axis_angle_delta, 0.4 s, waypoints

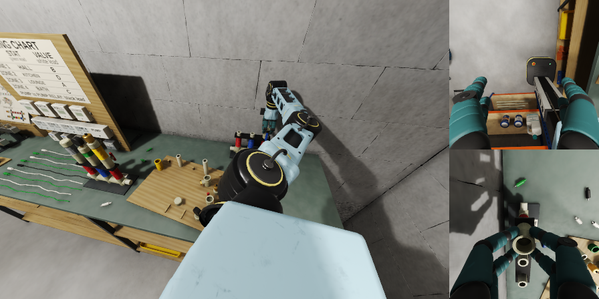R 29 -781 193, 0 0 -100, -13 99 0, 14, tips 19 -14 131, 19 16 131, -19 14 131, -19 -14 131. L 291 260 396, 0 0 -100, 0 -100 0, 112, tips 19 66 131, 19 -66 131, -19 -66 131, -19 66 131. Base. Head -74 43. Camera 73 -80 664, 20 -71 -68, -96 -27 0

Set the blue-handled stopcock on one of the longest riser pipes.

right position: 0.0 0.0 -0.2; rotation: 0.89 0.32 -0.32 0.2; gripper: 3.0; thumb: -0.1 -0.9 0.0; index: 0.0 0.7 0.0; middle: 0.0 0.9 0.0; ring: 0.0 -0.8 0.0
left position: 0.0 -0.1 0.0
base: 0.1 0.0 0.0
head: 0.2 0.0
